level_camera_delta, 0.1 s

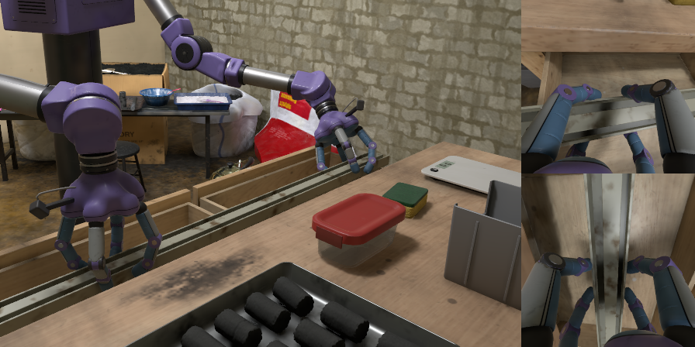R -236 503 810, 7 100 -6, -3 6 100, 73, tips 0 -47 177, 45 7 176, 7 46 176, -42 -5 176. L 267 515 1334, 36 68 -63, -19 -61 -77, 56, tips 0 46 178, 32 2 177, 0 -29 176, -38 -2 176. Camera 1297, 1 37 93, 100 -4 0

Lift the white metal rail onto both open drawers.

R501503500498501499485t502527488i465472482m472466482r529526484 L500504501503500501485t500487495i486496493m509507498r508512497
